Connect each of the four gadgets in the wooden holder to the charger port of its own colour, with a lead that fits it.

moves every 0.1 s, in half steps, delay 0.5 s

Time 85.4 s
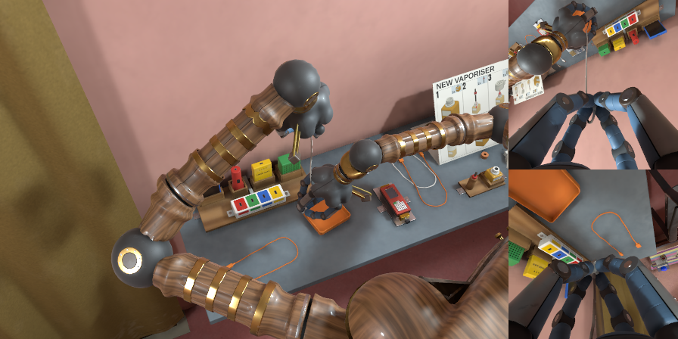C552 R519805449450586505427461444007t500488680i518500679m500515680r484499680e654753475 L515708445509586549420536452007t500514677i508500678m501487677r486501677e437697354

hold
hold
R495496507498502496500 L490512500500502503500
R485490514497504493500 L473528503498504506500
R475484522498504489500 L457546506498506510500
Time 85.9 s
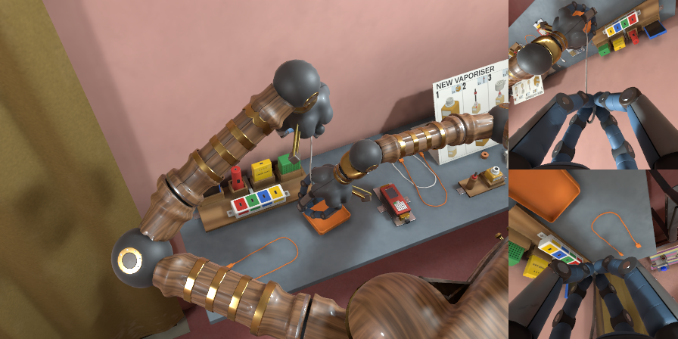C552 R519805449450586505427461444003t500490678i516499678m501512679r486499679e654753475 L515708445509586549420536452007t500514677i508500678m501487677r486501677e437697354

R469480527498506486500e443462519 L444560510498510513500
R463478535499510484500e431454518 L434570510499510516500
R456476542498512482500 L429576511497510518500
R452480547498512479500 L429578511496512519500e491540464
R450486551499512480500i478502487m498477485 L429580511496512519500e494534467
R451496549500510483500 L428580513496512519500e494532467
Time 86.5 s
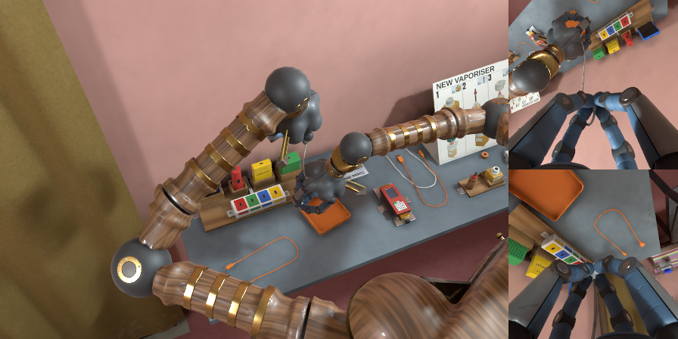C552 R515803454456590504423465446003t500490678i516499678m501512679r486499679e648750477 L508716447506588548416530456007t500514677i508500678m501487677r486501677e436702352

R458506544500510486500t500516490i476502485m498474483r526501483 L429578514496512517500
R465514539501508488500t500518488i473502482m498471480r529501480 L430578512496512517500
R472520537501506491500t500520486i470502480m498468477r532501477 L430578512496512519500
R477528530502506494500i469501479m499468477 L429580514496512519500e502522487
R479534527501504496500 L429578514495512518500e501516488
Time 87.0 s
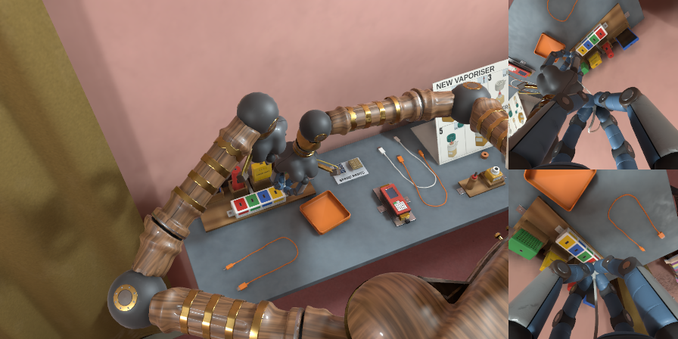C552 R503799467474596506413479456003t500490678i516499678m501512679r486499679e626737480 L487738451497589545407514465007t500514677i508500678m501487677r486501677e433713342

R483538525501504496500 L429578514495512518500e501518491
R485540521 L429578514495512518500
R486542520e473510486 L429578514495512518500
R489542516503502500500 L430576512493512517500
R493538514 L438568513494510515500
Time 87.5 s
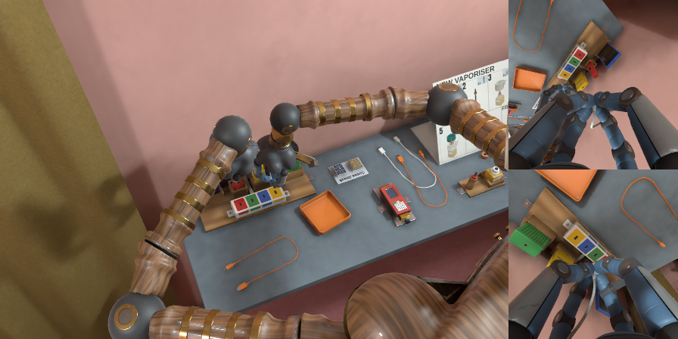C552 R493806478485599506408488462003t500490678i516499678m501512679r487499679e608735476 L464763455487590541403496478007t500514677i508500677m501487677r486501677e433722333

R495536511500500500500 L449558511495508514500
R498526510t500517488i473501482m499471480r529501480 L463542508498506510500
R499518504t500513491i478501486m499477485r523501485 L475526504500504507500
R502508501 L490510500499502504500
R503500500i478501487 L498500499
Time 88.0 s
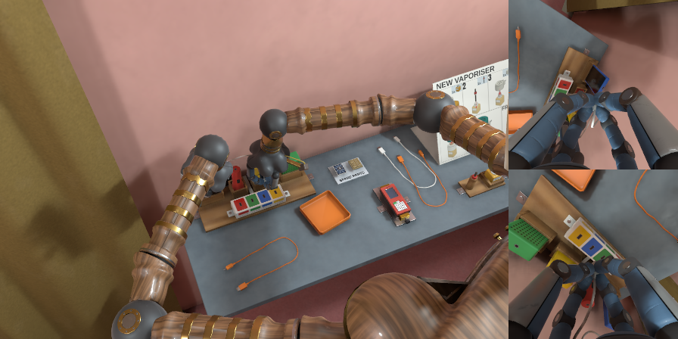C552 R489817483487599507407491464003t500490678i516499678m501512679r487499679e603737473 L445783459479590537402481490007t500514677i508500677m501487677r486501677e433727332

hold
hold
hold
hold
L504496501
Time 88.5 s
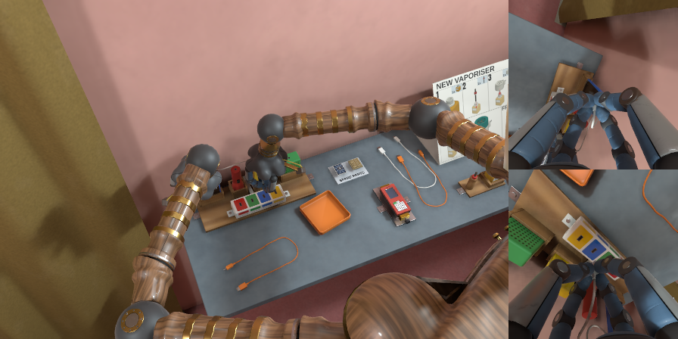C552 R487823485487599507407491464003t500489678i516499678m501512679r486499679e600740471 L437792461475590536403475495007t500514677i508500677m501487677r486501677e434729332

hold
L506496499
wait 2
L503498500
R506508499
R506526499499504502500
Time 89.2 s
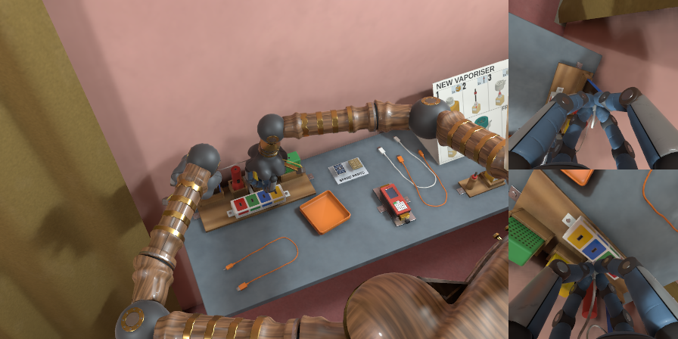C552 R487823485487599507407491464003t500489678i516499678m501512679r486499679e600740471 L437792461474590536403475494007t500514677i508500677m501487677r486501677e434729333

R506536499499506502500
R506534499
R503526500500502500500
R503516500
R504506498
hold
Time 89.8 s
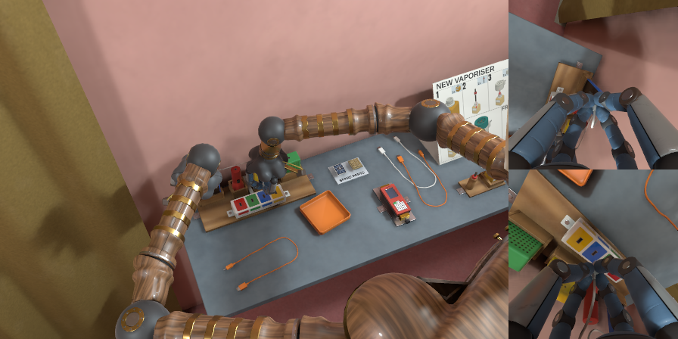C552 R488827485487599507407490466003t500489678i516499678m501512679r486499679e601742470 L437792461474590536403475494007t500514677i508500677m501487677r486501677e434729333

hold
hold
hold
R503500500
R503504500e488496496
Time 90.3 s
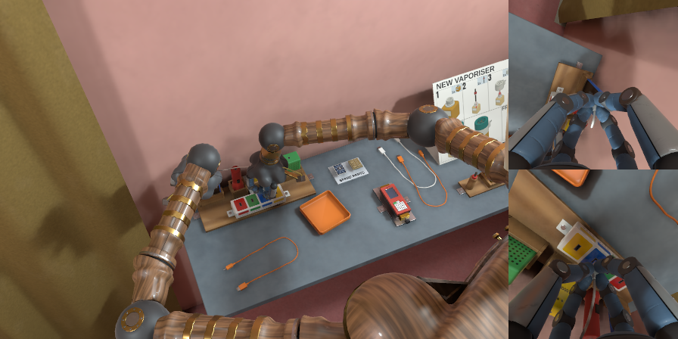C552 R488832485487599507406490467003t500489678i516499678m501512679r486499679e600745469 L437792461474590536403475494007t500514677i508500677m501487677r486501677e434729333

R504506498
R503506500
R503508500
R504508498
R504510498t500516490i474501484m499474483r526501483
R503514500t500518489i472501482m499472481r529501481
R503518500t500520487i469501479m499469478r532501478
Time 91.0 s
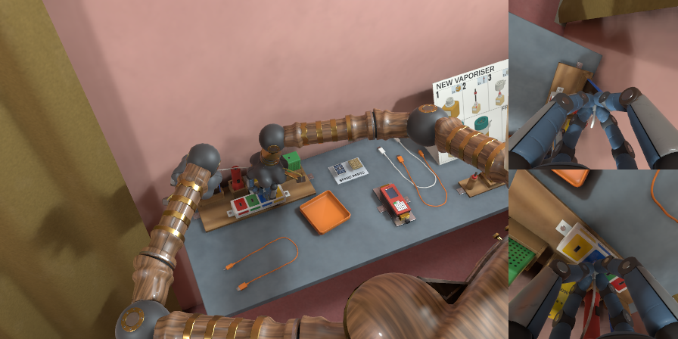C552 R488834485487599507406490467003t500489678i516499678m501512679r486499679e600745469 L437792461474590536403475494007t500514677i508500677m501487677r486501677e434729333

R504522501
R504526501
R506528499
R502500501500500500500
R504500501
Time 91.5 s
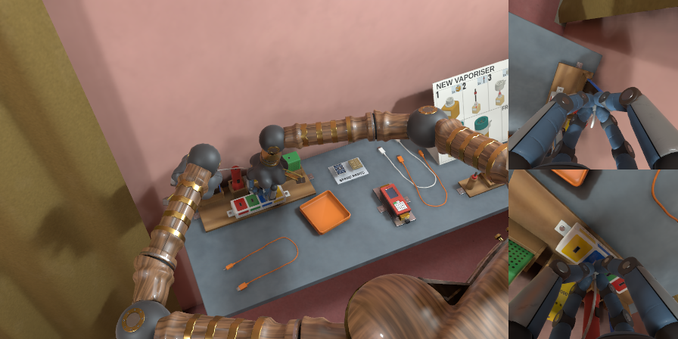C552 R488834485487599507406490467003t500490677i516499678m501512678r487499679e599745468 L437792461474590536403475494007t500514677i508500677m501487677r486501677e434729333

hold
hold
R504498498500500500500
hold
hold
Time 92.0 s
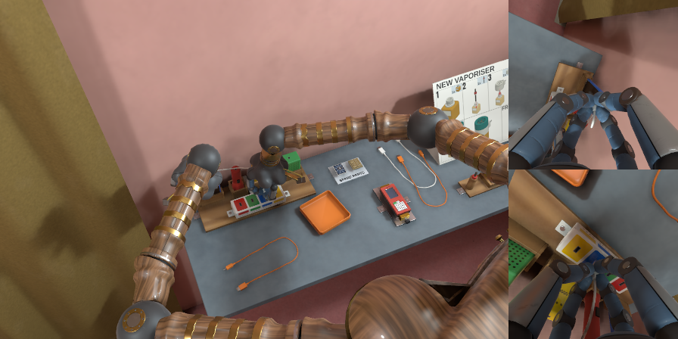C552 R487834485487599507406490467003t500490678i516499678m501512679r487499679e599746468 L437793461474590536403475494007t500514677i508500677m501487677r486501677e434730333

Rt500521486i469501478m499468477r533501476
R506502499t500527480i460501469m499459467r541501467
R506506499t500528479i459501467m499458465r542501465
R506510499r543501465
R506512499
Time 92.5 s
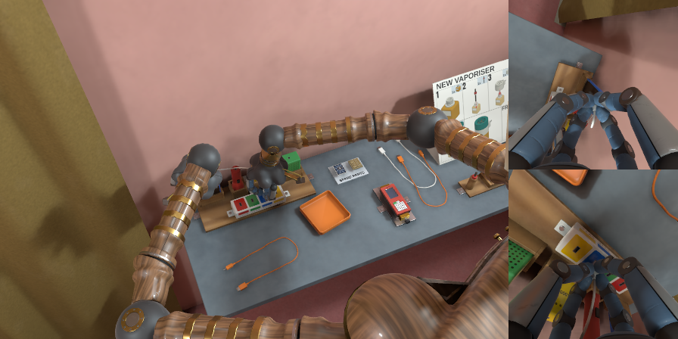C552 R487835485487599507406490467003t500490678i516499678m501512678r487499679e599746468 L437792461474590536403475494007t500514677i508500677m501487677r486501677e434729333

R506516499
R506518499
R506520499
R506522499
R506526499
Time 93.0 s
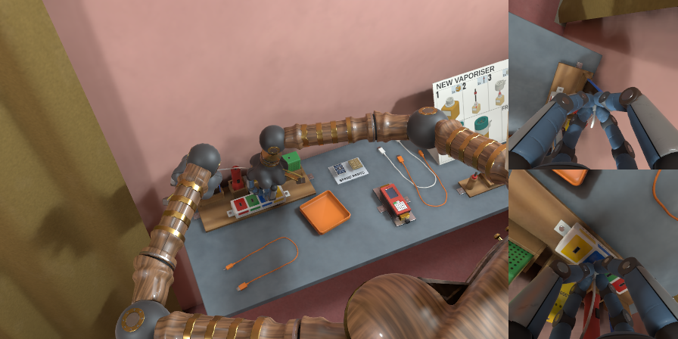C552 R488835485486599507406489467002t500490677i515499678m501512678r487499678e600746468 L437792461474590536403475494007t500514677i508500677m501487677r486501677e434729333

R504526498
R506526499
R506530499
R506534499
R506536499
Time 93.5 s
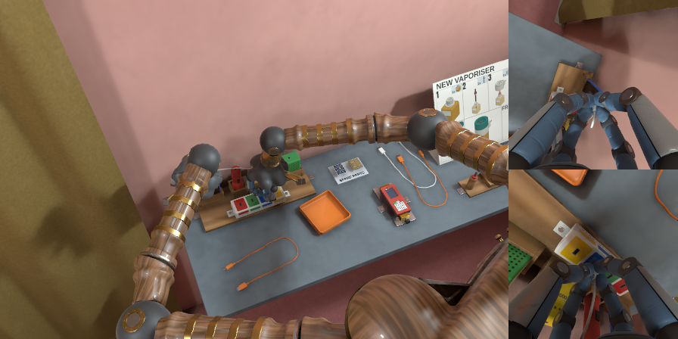C552 R487837485486599507406489467002t500490677i515499678m501512678r487499678e600747468 L437792461474590536403475494007t500514677i508500677m501487677r486501677e434729333

R502500501500500500500
R504500501498500499500
hold
hold
hold
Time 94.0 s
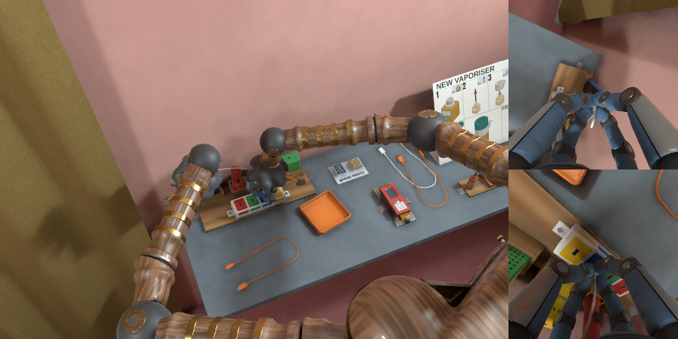C552 R487837485486599507406489467002t500491677i515499677m501512678r487500678e599748467 L437792460474590536403475494007t500514677i508500677m501487677r486501677e434729333

hold
hold
R504502498501500498500t500523484i466501475m499465473r536501473
R505502496t500509495i486500493m500485492r515500492
Rt500499500i501500500m500501500r500500501
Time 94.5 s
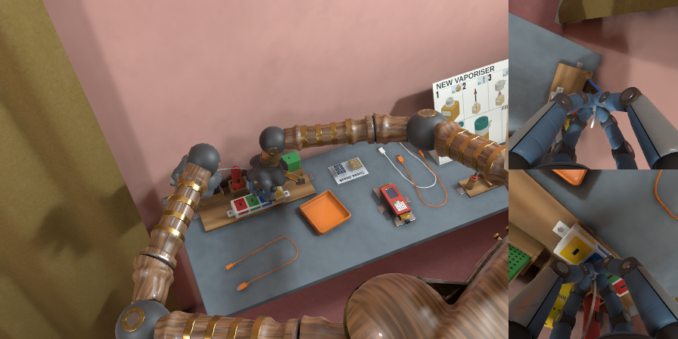C552 R487837485486599506406489467002t500490677i515499678m501512678r487499678e599748467 L437792461474590536403475494007t500514677i508500677m501487677r486501677e434729333

Rr499500500
Rt500499499i501500499m500501499r499500499 L504496501
R504500498t500498499i502500499m500501499r499500498 L505494503500498497500
R504482498t500494500i505500500m500505499r496500499 L504492505499496494500
R507462497t500495501i504500501r497500500 L505492506499496494500
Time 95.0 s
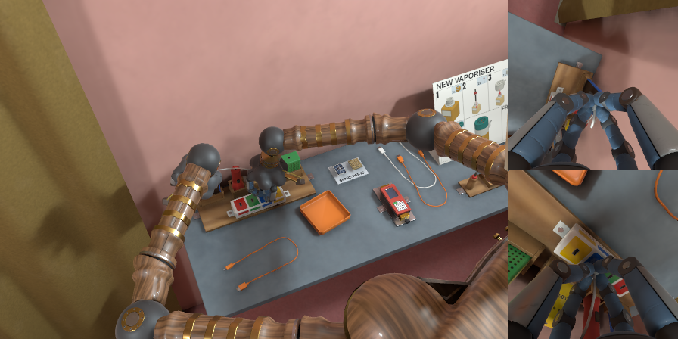C552 R487836485487599507406490467004t500489678i516499678m501512679r486499679e599747467 L437792461474590536403475494007t500514677i508500677m501487677r486501677e434729333

R507446497t500491501i508500501m500509500r492500500 L507492507499496494500
R508436496t500493501i506500501m500507501r494500500e501470513 L507490507499496494500
R509422494t500494501i503501501e503462517 L506490509499494494500
R516410491i499501501e509462518 L505490511499494492500
R527402485e521462522 L506488512497494491500
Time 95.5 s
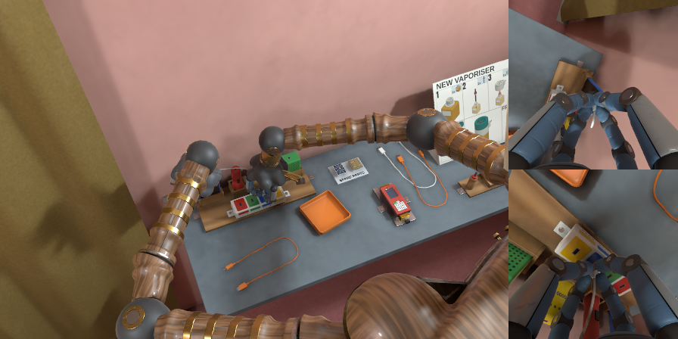C552 R488833485487599507406490467015t500483677i521499678m500518678r481500679e600746468 L437791462477591535403478492007t500514677i508500677m501487677r486501677e434729334

R540398477i499500500e533460526 L508486513497494491500
R557402474498498499500e542462527 L509486516498492489500
R570406476500494497500 L509486516498492489500
R588426486503484495500 L509484516497490491500
R602450498507476493500 L507484517496490488500
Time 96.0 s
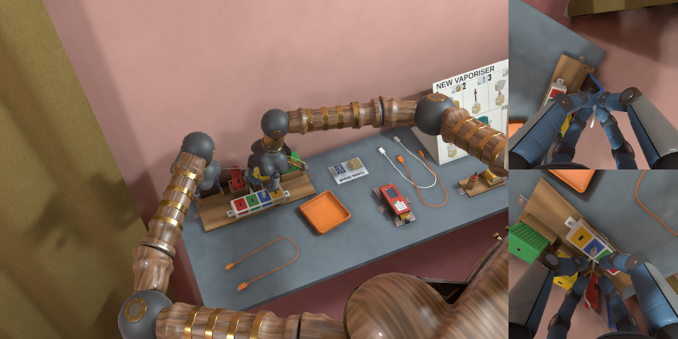C552 R490814483487599507406490467029t500476679i525500679m500524679r476500679e604739473 L438789465481593533402484488007t500514677i508500677m501487677r486501677e435729338

R612474510510470490500e586472523 L508486520496490488500
R618490519511464488500 L508488520495490489500
R620498523512462486500 L508492520495492489500
R620502523512462486500 L508496520497492491500
R619502522512462486500e597474504 L508498520499492492500
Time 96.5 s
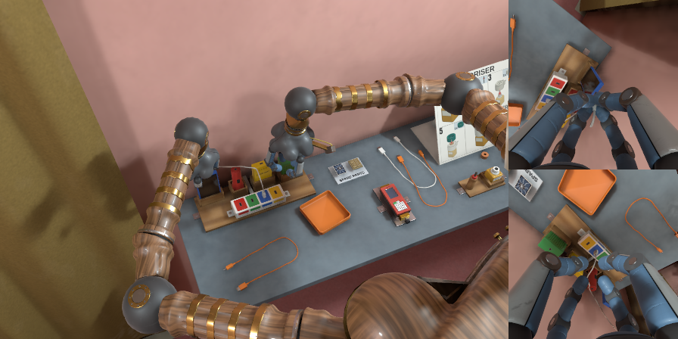C552 R512789478488599510410493456030t500475679i525500679m500524679r476500679e624728482 L440786470490595528402496480007t500514677i508500677m501487677r486501677e437727346

R619500522510462485500 L506502519499492492500
R619500522510462485500 L506506519497494493500
R619502522511464484500 L505510518496496495500
R619502522510464482500e592466484 L503512517498496496500
R616502522508464481500e590458480 L501514516500496497500
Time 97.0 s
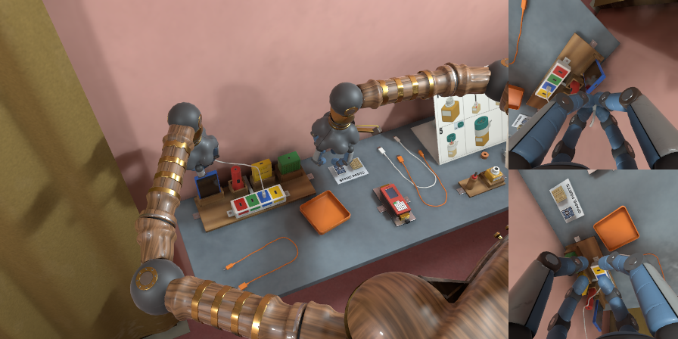C552 R541788484493598518428507431030t500475679i525500679m500524679r476500679e646724485 L442784475497597524404504472007t500514677i508500677m501487677r486501677e439726353

R614500521510464482500e592456474 L502514514
R616500519510464482500 L500516510501498498500
R616500519508464481500 L500514507
R616500519506466480500 L501512508
R614500521506466480500 L501512508500500500500
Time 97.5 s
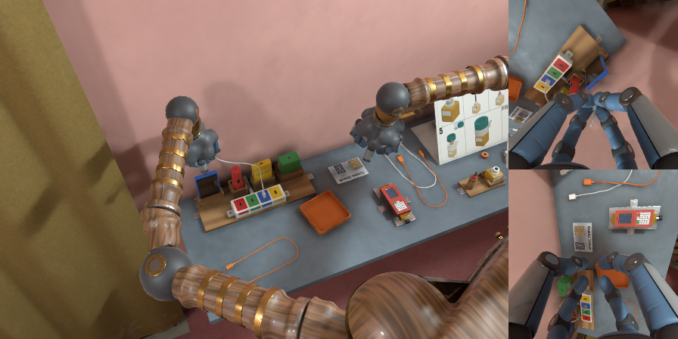C552 R574789490499596526460524412030t500475679i525500679m500524679r476500679e675715482 L442787480501598521406509467007t500514677i508500677m501487677r486501677e442727360

R614500521506466480500 L501512506
R604500519508470481500e567452449 L499510504
R589498513506474485500 L499508502
R564498510504480488500 L500506500
R543498505502488490500 L500504500
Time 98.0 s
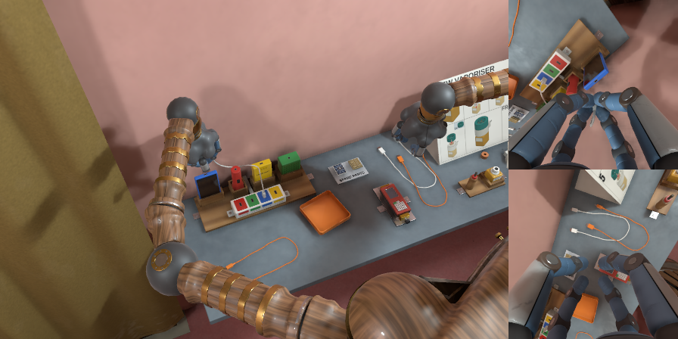C552 R609789497505593536501536407030t500475679i525500679m500524679r476500679e708701468 L443792484503598521407510466007t500514677i508500677m501487677r486501677e445729364

R520498502502494494500 L498502499
hold
hold
hold
hold
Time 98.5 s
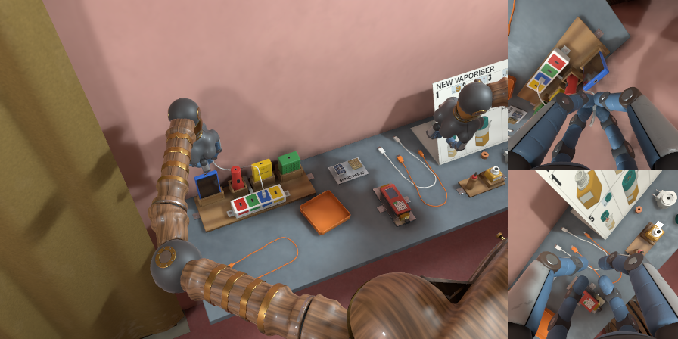C552 R630789502508591541526538411030t500475679i525500679m500524679r476500679e721692457 L443794486503598521407510466007t500514677i508500677m501487677r486501677e446730366

hold
R498498496 L499498494
R496498495 L497498493
hold
hold
hold
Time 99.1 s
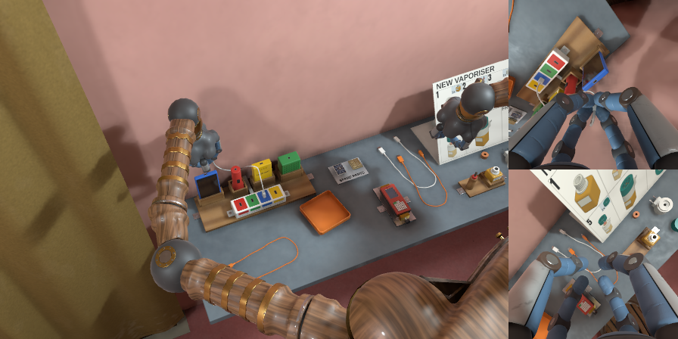C552 R632789502509591542528538412030t500475679i525500679m500524679r476500679e723690455 L443794486503598521407510466007t500514677i508500677m501487677r486501677e446730366

Rt500498501i504500501m500503501r496500502
Rt500481506i524500507m500520506r483500506
Rt500455508i566500506m500549508r433500506
Rt500438503i602500485m500570501r396500486
Rt500443496i592500471m500563494r404500472
Rt500460492m500539492
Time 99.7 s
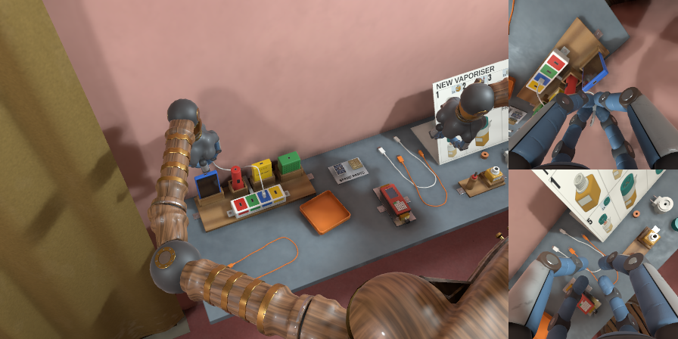C552 R631789502509591542528538412030t500475679i525500679m500525679r475500679e722690455 L442794485503598521407510466007t500514677i508500677m501487677r486501677e446730365

Rt500478494
Ri508500494r493500494 Li473501478m498527480
Li473502479m499527480
Rt500501499
Rt500508500m500496500 L500506497i472501479
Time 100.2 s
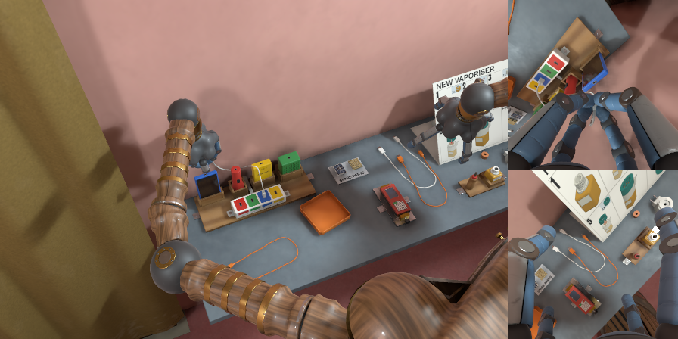C552 R631789502509591542528538412177t500403684i632500668m500600683r367500668e722690455 L442794485503598521407510466007t500514677i508500677m501487677r486501677e446730365

Rt500513500m500491500 L497524500500498497500e510506514
Rt500512500m500489499 L497538505500496497500i472500479m500528480e513510519
Rt500509499m500490499 L497540505
Rt500506500m500490500 L497534500500498500500
Rt500505500m500488500 L498522496
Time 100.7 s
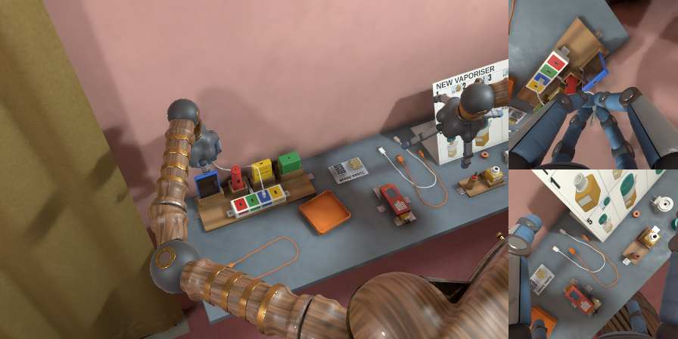C552 R631789502509591542528538412196t500390679i646500657m500609679r354500658e722690455 L442795485503598521407510466007t500514677i508500677m501487677r487501677e446730365

R501498496t500505500m500488500 L498512496
Rt500507500m500489500
Rt500507500m500488500
Rt500508500m500488500
Rt500508500m500488500
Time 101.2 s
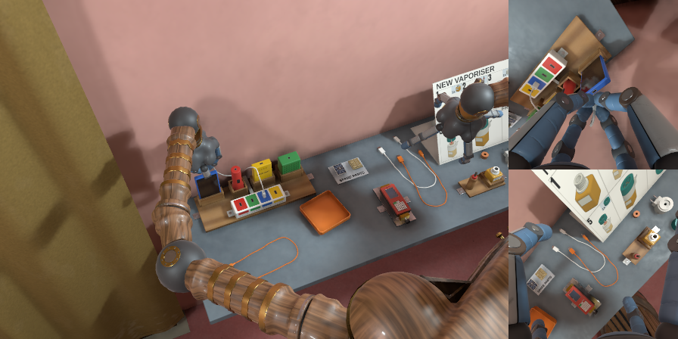C552 R631789502509591542528538412166t500407679i646500658m500592679r354500658e722690456 L442804487504598521407511464007t500514677i508500677m501487677r487501677e448733367

Rt500508500m500488500
Rt500508500m500488500
Rt500508500m500488500 L501500498
Rt500509500m500488500 L501504498
Rt500511500m500488500 L500508497
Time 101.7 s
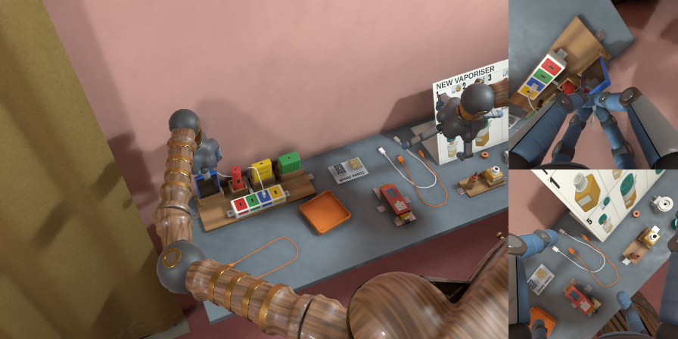C552 R632789502509591542528538412136t500418679i646500658m500573679r354500658e722690455 L442805487503598521407511464007t500514677i508500677m501487677r487501677e448734367

Rt500512500m500487498 L498508499
Rt500512500m500487493 L500508497
Rt500512500m500494497 L500512497
Rt500512500m500496495 L500516497498500499500
Rt500512495 L500518497
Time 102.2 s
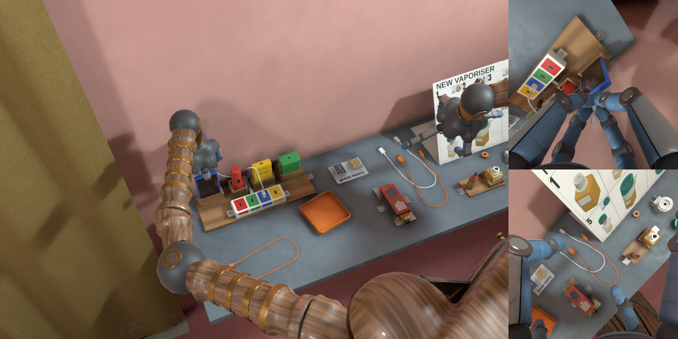C552 R632789502509591542528538412100t500434679i646500658m500553679r354500658e722690455 L442806487503598521407511464007t500514677i508500677m501487677r487501677e448735367

Rt500503499m500498499 L498518496t500482488m499528481
Rt500509498i498500502m500488494r502500501 L498520496
Rt500503496i500500499m500500499r500500499 L500518497
Rt500506497i499500500m500495498r500501500 L500500497500500500500
Rt500512494i497500502m500487493r505500504 L500500497498500499500
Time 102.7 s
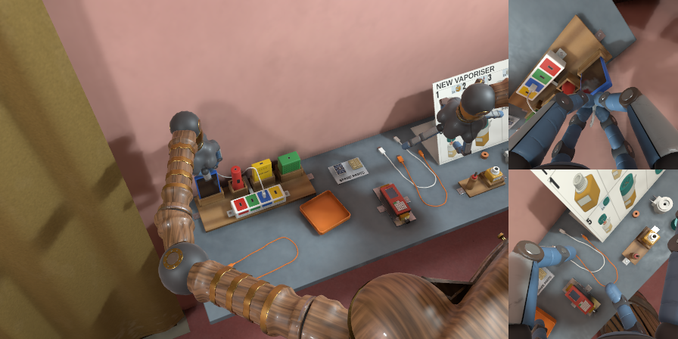C552 R632789502509591542528538412070t500452679i646500658m500541673r354500658e722690456 L442807487503598522408511464007t500513677i508500677m501487677r487501677e448736367

Rt500520490i495500504m500475485r508500506
Rt500517491i495500504r508500506
Rt500509491i495500503m500490495r508500506
Rt500502496i497500502m500499502r508500505
Rt500483506i509500493m500520506r491500493
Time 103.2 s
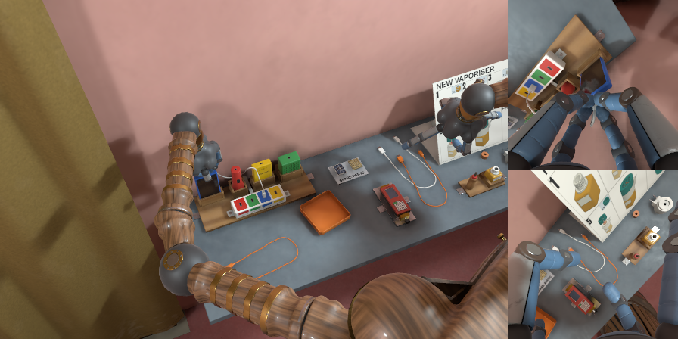C552 R632789502509591542528538412053t500462673i641500662m500534669r355500658e722691456 L442808487503597522408511464007t500513677i508500677m501487677r487501677e448736367

Rt500482507m500526511r487500490
Rt500484507m500523511
Rt500493504i505500496
Rt500494504i505500496
Rt500499501i505500496
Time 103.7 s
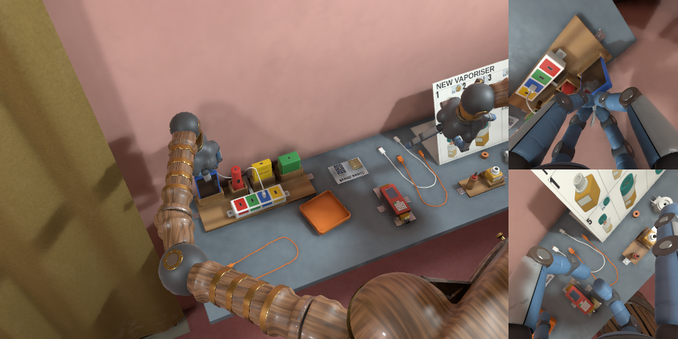C552 R632789502509591542528538412014t500480661i628500671m500514659r368500668e722690456 L442807487503598522408511464007t500514677i508500677m501487677r487501677e448736367

Ri505500496
Rt500503498i505500495m500498498 Lt500484490i476500482m499524484r525500483
R500502497499502502500t500510492i504500496m500492492 L498500499500500500500t500493496i489500494m499511494r511500494
R501508496498506503500t500513492m500488493 L498500499504500501500t500501500i501500500m500499500r500500501
R502512497497510505500t500509494m500489495 L498500499506500502500t500501500r499500500
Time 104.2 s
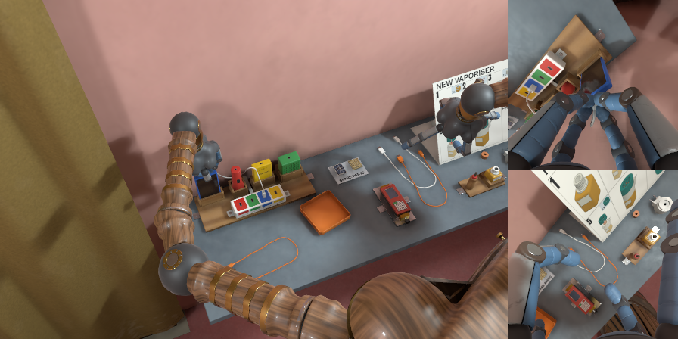C552 R632789502509591542528538412061t500459672i640500663m500540670r355500658e722690456 L442807487503598522408511464007t500514677i508500677m501487677r487501677e448736367

R503516495497512505500m500490498 L498502499506500502500t500501499i501500499m500499499r499500499
R503520495495514507500t500501500m500494500 L500502497508500503500r499500499
R505524493494518508500t500502500m500495500 L500498497508500503500t500501500
R506528495493522510500t500503500m500496500 L500484493502500501500r499500500
R506532495493522510500t500503500 L501466488496500499500t500502500i501500500m500499500r498500500
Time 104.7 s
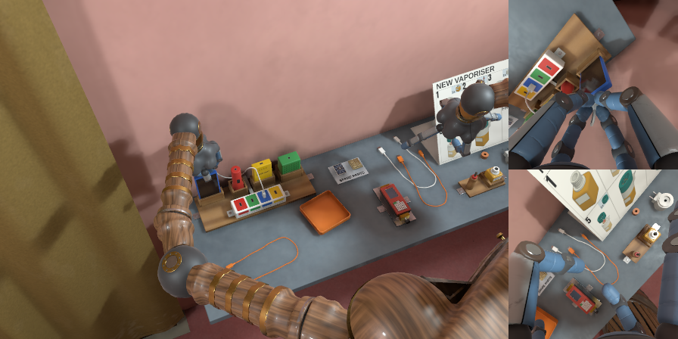C552 R632791501509591540524537410040t500471664i642500661m500531664r355500658e723692455 L442807487503597524408512464010t500515677i510500678m501486678r485501679e448737366

R509532494493524510500t500505500 L502448487498500499500t500507501i511500500m500492501r493500500
R508534491492526511500t500503498i503500497m500495497r501500501 L501440484503500500500i513500501r492499501e487474491
R506534492492526511500t500501500i504500496m500499500r499500500 L500428476m499493501e483468483
R507534493492524509500t500502499i504500496m500497498r500500501 L495418465t500502501e480464479
R507534493492524509500t500506496i501500499m500491494r506500505 L491422443500502500500i503500501
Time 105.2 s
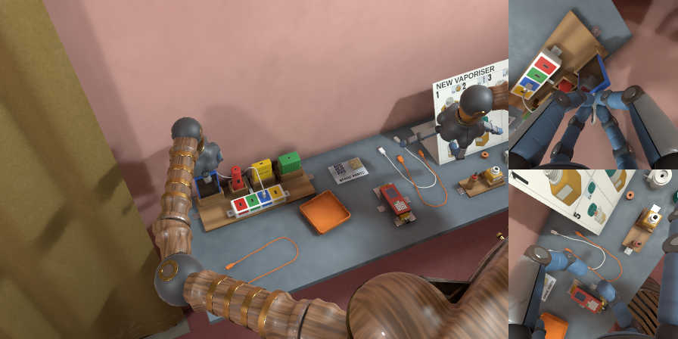C552 R633799500508594533503532405026t500476663i642500661m500521663r355500658e725701454 L441804486501596527407511464013t500517677i511500677m501484677r484501678e446737362

R506534495492526509500t500499501i505500495m500501501r501500500 L488434419t500503501i503500501m500498501r497500501
R506534492492526509500t500499502i505500496m500504503r497500497 L526466438501506496500t500508500i508500500m500492500r492500500
R506534492491526506500i505500496r493500494 L578496479501510491500t500513500i513500500m500487500r487500500e502516494
R508536496491526506500i505500496 L609516512501512491500t500516500i517500500m500483500r484500500e513520524
R508536499491526506500i504500497 L615522527501514491500t500517500i518500500m500482500r482500500e520524538
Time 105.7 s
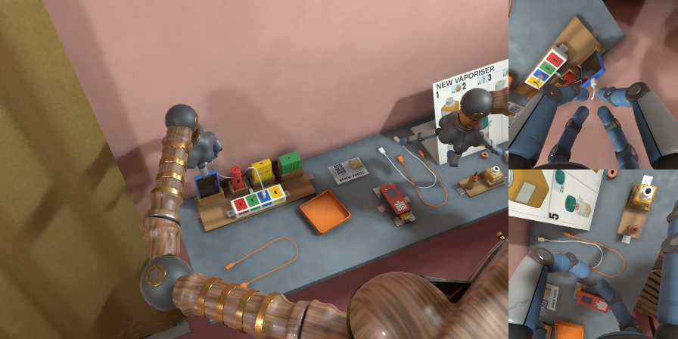C552 R635808499505597524480525405018t500480662i641500662m500517661r354500658e727710451 L441787480500596529407511464028t500524678i523500678m500476678r476500679e442730357

R509536497491528506500 L616524529501514491500t500517500i518500500m500482500r482500500e524526543
R507534493491526506500 L614524526503512492500i513500500m500487500r487500500e525526544
R507536493492526504500 L611522523505512493500e526528543
R506538492491524503500 L611520523505512493500e528526547
R505540493492520501500 L612522524503512492500e532526549
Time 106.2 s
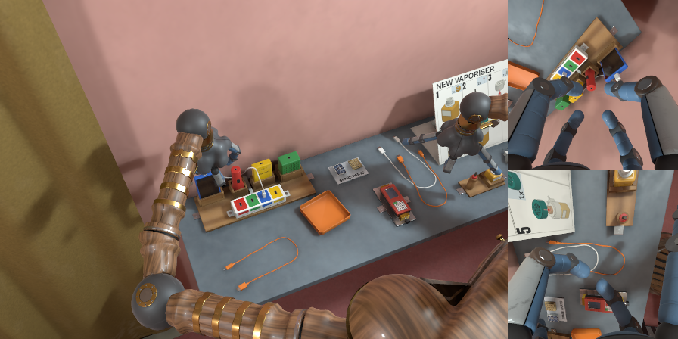C552 R637820498503599513452513413020t500480663i644500659m500519663r355500658e728723448 L461783474508595530405517473065t500543679i542500679m500458678r459500679e440733350

R505540496494518501500 L610522528504512491500e535526548
R503538495496514502500 L610522528506512492500e536526547
R503534495497508500500 L611522526505512493500e538526546
R501532496499506502500 L612522524505512493500e542524549
R500532497499506502500 L612522524507512493500e545524548
